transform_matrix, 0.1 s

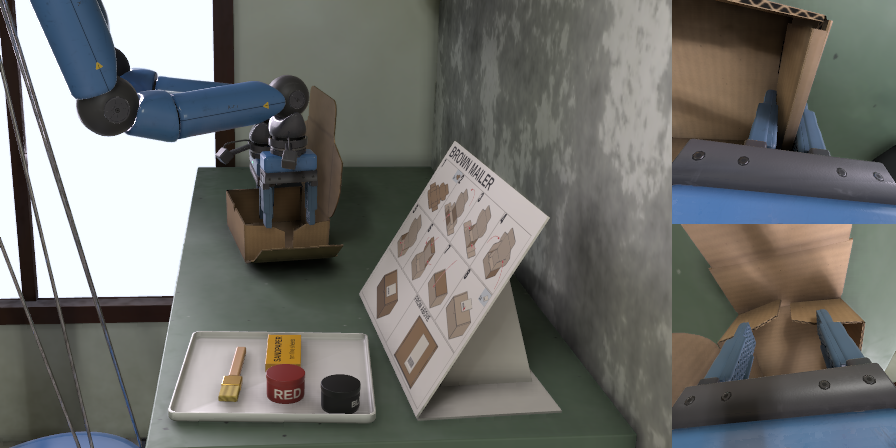R 492 -99 83, 2 0 -100, -100 -1 -2, 69. L 490 140 28, 2 12 -99, 0 99 12, 18. Base. Camera 159 -1714 593, 24 92 -30, 97 -25 2
right matrix: 0.007 -1.000 0.018 0.492 -1.000 -0.007 -0.001 -0.099 0.001 -0.018 -1.000 0.083; gripper: 0.069
left matrix: -1.000 -0.003 0.016 0.490 -0.001 0.992 0.123 0.140 -0.016 0.123 -0.992 0.028; gripper: 0.018
base: 0.000 0.000 0.000

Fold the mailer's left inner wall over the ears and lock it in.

right matrix: 0.007 -1.000 0.004 0.490 -1.000 -0.007 -0.003 -0.099 0.003 -0.004 -1.000 0.070; gripper: 0.070
left matrix: -1.000 -0.001 0.002 0.491 0.000 0.988 0.152 0.141 -0.002 0.152 -0.988 0.017; gripper: 0.013
